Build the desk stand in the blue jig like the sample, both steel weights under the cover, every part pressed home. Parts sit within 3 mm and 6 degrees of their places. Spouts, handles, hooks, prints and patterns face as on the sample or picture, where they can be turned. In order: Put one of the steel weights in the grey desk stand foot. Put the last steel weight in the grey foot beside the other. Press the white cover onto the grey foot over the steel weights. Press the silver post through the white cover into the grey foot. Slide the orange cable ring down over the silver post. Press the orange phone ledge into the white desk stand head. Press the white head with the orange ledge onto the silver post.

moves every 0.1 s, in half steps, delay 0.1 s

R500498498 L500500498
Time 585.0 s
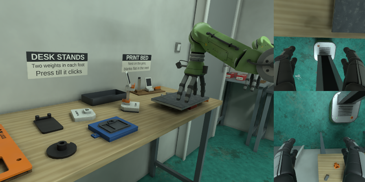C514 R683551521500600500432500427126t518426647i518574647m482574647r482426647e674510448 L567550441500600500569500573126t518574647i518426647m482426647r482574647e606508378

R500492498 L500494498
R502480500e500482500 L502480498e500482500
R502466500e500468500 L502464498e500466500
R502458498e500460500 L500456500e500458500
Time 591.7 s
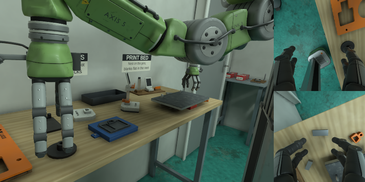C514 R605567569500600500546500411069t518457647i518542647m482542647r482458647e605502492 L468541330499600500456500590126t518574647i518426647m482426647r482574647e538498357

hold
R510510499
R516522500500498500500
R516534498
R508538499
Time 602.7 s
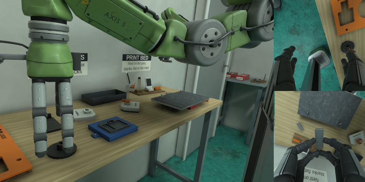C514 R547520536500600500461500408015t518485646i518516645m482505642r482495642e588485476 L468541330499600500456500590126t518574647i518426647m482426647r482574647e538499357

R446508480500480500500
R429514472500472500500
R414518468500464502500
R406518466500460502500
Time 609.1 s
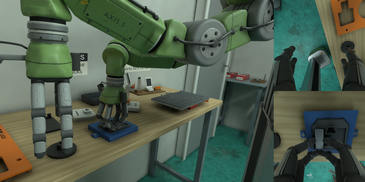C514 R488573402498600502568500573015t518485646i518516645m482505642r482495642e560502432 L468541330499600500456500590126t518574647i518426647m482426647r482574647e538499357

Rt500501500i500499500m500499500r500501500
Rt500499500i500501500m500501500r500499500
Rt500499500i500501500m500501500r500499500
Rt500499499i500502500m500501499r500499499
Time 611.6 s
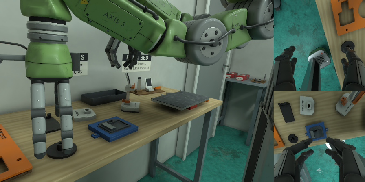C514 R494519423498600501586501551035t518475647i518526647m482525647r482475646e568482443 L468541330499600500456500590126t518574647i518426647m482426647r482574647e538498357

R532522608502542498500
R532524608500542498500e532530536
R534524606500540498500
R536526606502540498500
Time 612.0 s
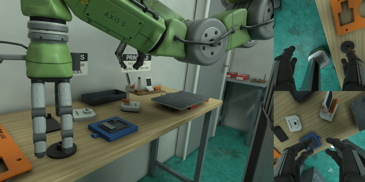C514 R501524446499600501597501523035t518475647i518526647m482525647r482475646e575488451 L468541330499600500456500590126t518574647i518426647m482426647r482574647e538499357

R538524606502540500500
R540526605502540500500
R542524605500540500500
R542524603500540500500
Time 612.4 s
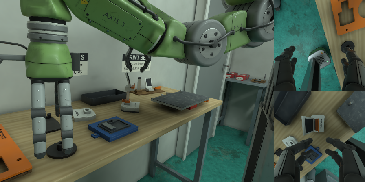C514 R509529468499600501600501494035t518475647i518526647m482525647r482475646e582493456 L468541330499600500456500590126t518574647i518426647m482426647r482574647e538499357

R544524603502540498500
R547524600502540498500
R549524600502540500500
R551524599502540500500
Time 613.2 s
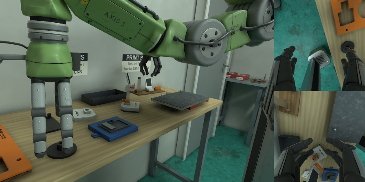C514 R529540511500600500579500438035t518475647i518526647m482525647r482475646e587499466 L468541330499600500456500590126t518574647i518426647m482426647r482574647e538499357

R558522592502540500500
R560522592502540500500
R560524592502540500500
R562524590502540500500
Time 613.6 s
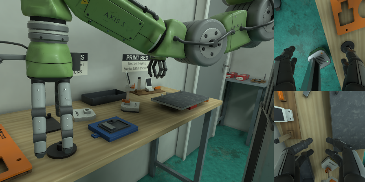C514 R541545531500600500557500418035t518475647i518526647m482525647r482475646e588502474 L468541330499600500456500590126t518574647i518426647m482426647r482574647e538499357

R562522590502538500500
R562522590502538500500
R562526588500538500500
R559534584502538500500
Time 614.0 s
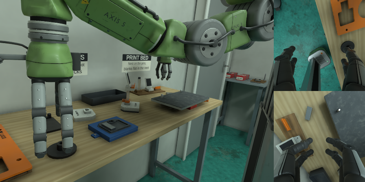C514 R554550551500600499531499405035t518475647i518526647m482525647r482475646e589503485 L468541330499600500456500590126t518574647i518426647m482426647r482574647e538499357

R551544573502532500500
R541556559502526502500
R528558538502518502500
R513550518502508500500
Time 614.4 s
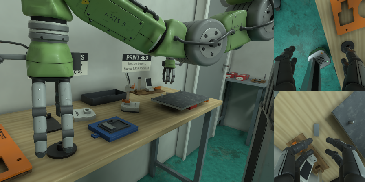C514 R565561565499600499508499400035t518475647i518526647m482525647r482475646e591505494 L468541330499600500456500590126t518574647i518426647m482426647r482574647e538499357

R503532504
R498512498
hold
hold
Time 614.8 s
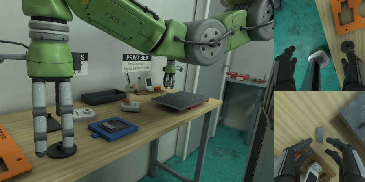C514 R565567567500600499506499400035t518475647i518526647m482525647r482475646e590506494 L468541330499600500456500590126t518574647i518426647m482426647r482574647e538499357

hold
hold
R502500498
hold
hold
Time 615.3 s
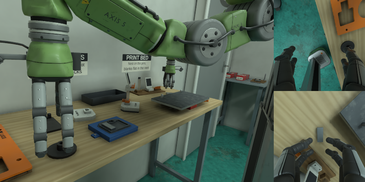C514 R565567567500600500507500400035t518475647i518526647m482525647r482475646e591506494 L468541330499600500456500590126t518574647i518426647m482426647r482574647e538499357

R499498496
hold
hold
hold
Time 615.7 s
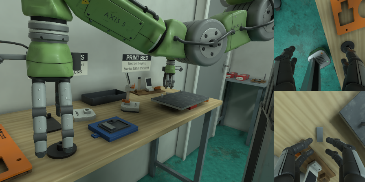C514 R565567567500600500507500400035t518475647i518526647m482525647r482475646e590507494 L468541330499600500456500590126t518574647i518426647m482426647r482574647e538499357

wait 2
R502512498
R501526496
R501536496
R502536498502502500500
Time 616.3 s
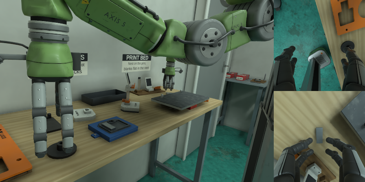C514 R565572566500600500507500400035t518475647i518526647m482525647r482475646e590508493 L468541330499600500456500590126t518574647i518426647m482426647r482574647e538499357

R502530498
R502520498
R502514500
R502512500
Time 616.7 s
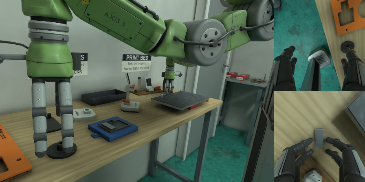C514 R565577566500600500506500400035t518475647i518526647m482525647r482475646e590509493 L468541330499600500456500590126t518574647i518426647m482426647r482574647e538499357

hold
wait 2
Rt500503500i500497500m500497500r500502500
Rt500508500i500491500m500492500r500508500
Rt500506500i500494500m500495500r500505500
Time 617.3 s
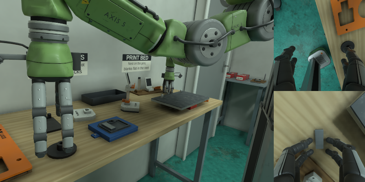C514 R565578566500600500506500400032t518476647i518525647m482524647r482476646e590510493 L468541330499600500456500590126t518574647i518426647m482426647r482574647e538499357

Rt500507498i500489497m500488497r500511497
Rt500502500i500498500m500498500r500501500
Rt500504500i500501500m500496500r500503500
Rt500498501i500501501r500501502
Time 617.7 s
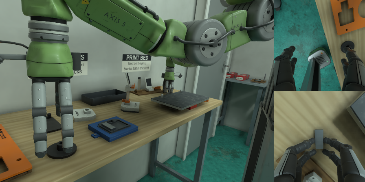C514 R565578566500600500506500400020t518482646i518519646m482516646r482483646e591510493 L468541330499600500456500590126t518574647i518426647m482426647r482574647e538499357

Rt500498500r500503501
Rt500507497i500488496m500491496r500509497
Rt500520492i500474488m500476488r500523488
Rt500528486i500463478m500466479r500533479
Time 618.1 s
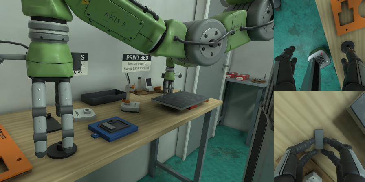C514 R565578566500600500506500400018t518483646i518517646m482510644r482489645e591510493 L468541330499600500456500590126t518574647i518426647m482426647r482574647e538499357

Rt500527486i500463478m500473483r500527483
R500494498t500527486i500462478
R500478498
R499458496500498500500
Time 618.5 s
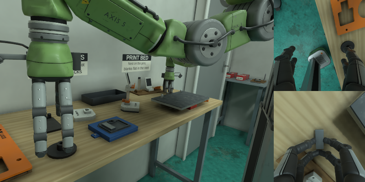C514 R565577566500600500506500400015t518485646i518517646m482504641r482494642e591509493 L468541330499600500456500590126t518574647i518426647m482426647r482574647e538499357

R494436485500492500500
R481424468500484500500
R463436441500474500500
R447454417498464500500
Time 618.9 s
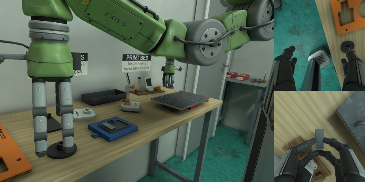C514 R561563560500600501517501401015t518485646i518517646m482504641r482494642e590508488 L468541330499600500456500590126t518574647i518426647m482426647r482574647e538499357

R441464406498458500500
R439466406498456500500
R439468406498454500500
R441468406498456500500
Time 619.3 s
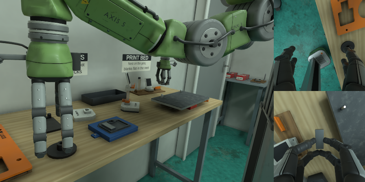C514 R548556540499600501547501412015t518485646i518517646m482504641r482494642e589508476 L468541330499600500456500590126t518574647i518426647m482426647r482574647e538499357

R443470405498456500500
R445470405498456500500
R445468403498456500500
R447468403500456500500
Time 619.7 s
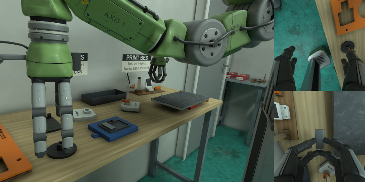C514 R536549520499600501572501431015t518485646i518517646m482504641r482494642e589506467 L468541330499600500456500590126t518574647i518426647m482426647r482574647e538499357

R451468400500454500500
R453468400498454500500
R455468400498456500500
R457468399498456500500
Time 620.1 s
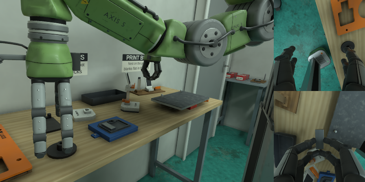C514 R526543501499600501589501455015t518485646i518517646m482504641r482494642e589503462 L468541330499600500456500590126t518574647i518426647m482426647r482574647e538499357

R461468399498456500500
R462468398498456498500
R464468396498456500500
R466468396498456500500
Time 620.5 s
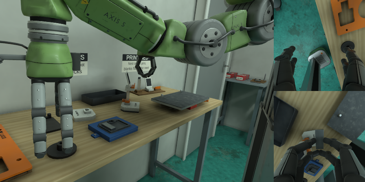C514 R516536477500600501600500490015t518485646i518517646m482504641r482494642e587497457 L468541330499600500456500590126t518574647i518426647m482426647r482574647e538499357

R468468396498456500500
R470466395498456500500
R472466395498456500500
R476468396500456500500
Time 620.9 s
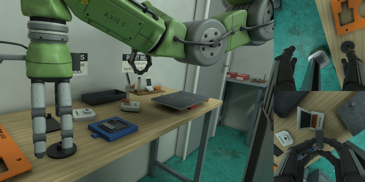C514 R509529454500600501597500523015t518485646i518517646m482504641r482494642e582491452 L468541330499600500456500590126t518574647i518426647m482426647r482574647e538499357

R478468394498458500500
R478470394498458502500
R478482396498456502500
R479500400498458500500
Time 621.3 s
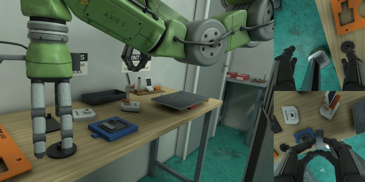C514 R504524431500600501585500553015t518485646i518517646m482504641r482494642e575486446 L468541330499600500456500590126t518574647i518426647m482426647r482574647e538499357

R481534416498466500500
R486566435498474502500
R491588457498482502500
R496594472498488500500
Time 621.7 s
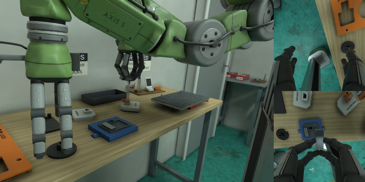C514 R500536416500600501572499569015t518485646i518517646m482504641r482494642e571493440 L468541330499600500456500590126t518574647i518426647m482426647r482574647e538499357

R500596484498492500500
R500596490498496502500
R499596496498498502500
R500590498
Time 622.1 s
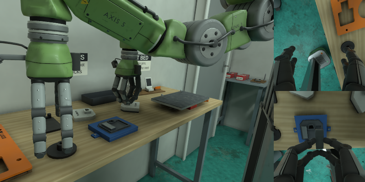C514 R499557413501600500569499573015t518485646i518517646m482504641r482494642e571503439 L468541330499600500456500590126t518574647i518426647m482426647r482574647e538499357

R502572500
R502550502500500502500
R503524504
hold
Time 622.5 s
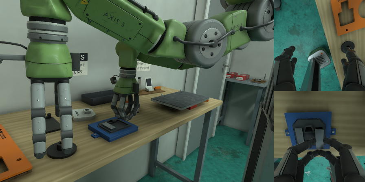C514 R499568413501600500568499573015t518486646i518517646m482504641r482494642e571508440 L468541330499600500456500590126t518574647i518426647m482426647r482574647e538499357

hold
hold
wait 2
R502498502500500502500
R503498504
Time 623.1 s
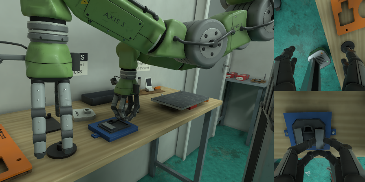C514 R499568413500600500568500573015t518486646i518517646m482504641r482494642e572508440 L468541330499600500456500590126t518574647i518426647m482426647r482574647e538499357

hold
hold
hold
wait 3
R502508498
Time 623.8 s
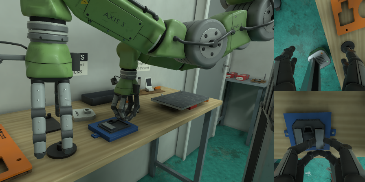C514 R499568413500600500568500573015t518486646i518517646m482504641r482494642e572508440 L468541330499600500456500590126t518574647i518426647m482426647r482574647e538499357

R500516498
R500516498
R502512500498498502500
R504510499
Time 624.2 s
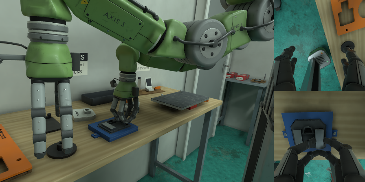C514 R499571413500600500568500573015t518486646i518517646m482504641r482494642e571509440 L468541330499600500456500590126t518574647i518426647m482426647r482574647e538499357

R502508502
hold
Ri500463480
hold
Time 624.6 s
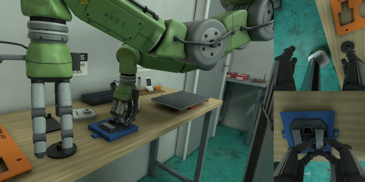C514 R499573413499600500568501573015t518486646i518517646m482504641r482494642e572509440 L468541330499600500456500590126t518574647i518426647m482426647r482574647e538499357

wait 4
R504502501
R504504501502500502500t500520490i500471486m500481489r500520489
Rt500507497i500489497m500493497r500507497
Rt500499500i500500501m500501500r500499500
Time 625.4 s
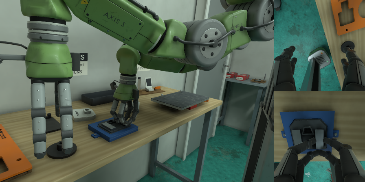C514 R499573413498600501568501574015t518485646i518517646m482504641r482494642e572509440 L468541330499600500456500590126t518574647i518426647m482426647r482574647e538499357

Rt500499500i500501500m500501500
Rt500499500i500502500m500501500r500499500
R502504502t500499500i500503500m500502500r500499500
Rt500494500i500506501m500508501r500493501
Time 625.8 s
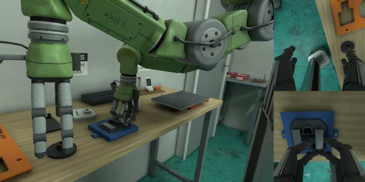C514 R499573413498600501568501573019t518483646i518518646m482506642r482492643e572509440 L468541330499600500456500590126t518574647i518426647m482426647r482574647e538499357

Rt500490501i500510501m500514503r500487503
Rt500488501i500511501m500515503r500487503
Rt500489501i500508501m500512503r500490502
Rt500491501i500500501r500493501
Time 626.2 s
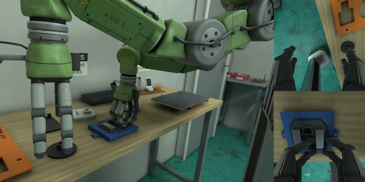C514 R499573413498600501568501573036t518476646i518527646m482519645r482481645e572510440 L468541330499600500456500590126t518574647i518426647m482426647r482574647e538499357

Rt500493501i500497500m500504501r500494501
Rt500498501i500498500m500500501r500498501
Rt500510498i500486496m500486496r500513497
Rt500521494i500472489m500472489r500527490
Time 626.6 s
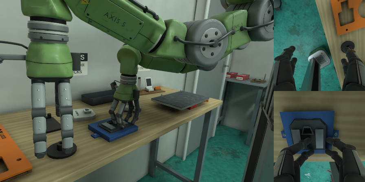C514 R499573413498600501568501574039t518471646i518526647m482524646r482477646e572510440 L468541330499600500456500590126t518574647i518426647m482426647r482574647e538499357

Rt500528489i500463482m500465481r500535482
R502498502t500516494i500475489m500478489r500522489 L503498504t500497500i500503500m500503500r500497500
R502484502t500490506i500510505m500517507r500484507 L499502520t500495500i500505500m500505500r500495500
R503464504t500487507i500513506 L496506541t500495500i500505500m500505500r500495500
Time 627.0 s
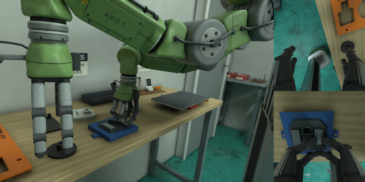C514 R499573413498600501568500573008t518487642i518511642m482505640r482495640e572509440 L468541330499600500456500590126t518572647i518428647m482428647r482572647e538499358

R509442517t500487506i500517506 L492510568t500496500i500504500m500504500r500496500
R521432535500502500500t500496501i500507502r500492502 L490512593t500489503i500517504m500517504r500483504
R535440557500504498500t500501498i500500499 L488514607t500500499i500501500m500501500r500499500
R546456578500506498500t500503498i500497499 L486516611t500492502i500515502m500515502r500485502
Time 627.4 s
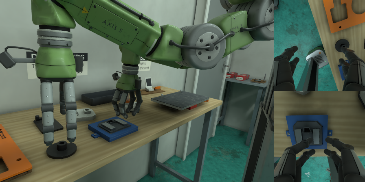C514 R501561418498600501569501573033t518476648i518525648m482522647r482479647e577507443 L465544346500600499456500590109t518563648i518438649m482438649r482562649e539502362

R552472589500506498500 L485516614t500478502i500534500m500534500r500466500
R552480593500508498500 L484516612t500503499i500494498m500494498r500506498
R551486596502510498500 L484516610
R549488598502510500500 L484516610502498500500
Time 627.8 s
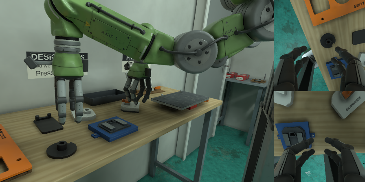C514 R512555437498600500572501569028t518478646i518522647m482522647r482478647e589506450 L462548370500600499456501590089t518556649i518451650m482451650r482549650e536505367

R545488600502512500500 L484516610
R542486603502516498500 L484516612
R538486604502520498500 L484518612
R532488606502524498500 L482516612
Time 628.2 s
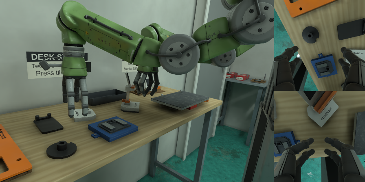C514 R521552458498600500579501561028t518478646i518522647m482522647r482478647e598505453 L459552394500600499455501589117t518567647i518434647m482434647r482566647e529506374

R528488607502528498500 L482516612
R522486608502530500500 L482516610
R516486609502534500500 L484518608
R510486608500538500500 L485520605
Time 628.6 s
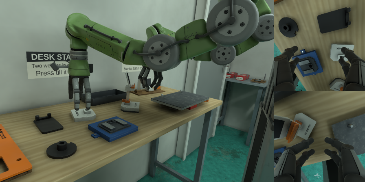C514 R526549481499600500590501544028t518478646i518522647m482522647r482478647e597503455 L455556418501600499455501589117t518567646i518434647m482434647r482566647e521505385

R504486609500542498500 L485524599
R498486609502546498500 L485530587
R490486607502550500500 L490532556
R484484606502552500500 L496530527
